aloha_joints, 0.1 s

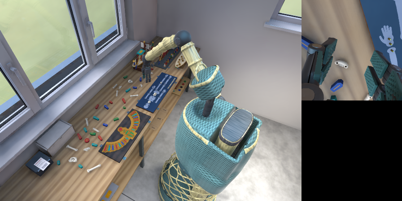R joints 136 8 -2 94 -7 -42 113, 800 -309 79, 0 0 -100, -90 43 0, 60. Torso joints 522. Base. Camera -178 785 1348, 44 -52 -73, -76 -65 1
[2.372, 0.140, -0.030, 1.644, -0.115, -0.726, 1.980, 0.54, 0.522, 0.000, 0.000, 0.000]

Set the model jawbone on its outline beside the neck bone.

[2.340, 0.085, -0.035, 1.605, -0.050, -0.726, 2.087, 0.54, 0.522, 0.000, 0.000, 0.001]
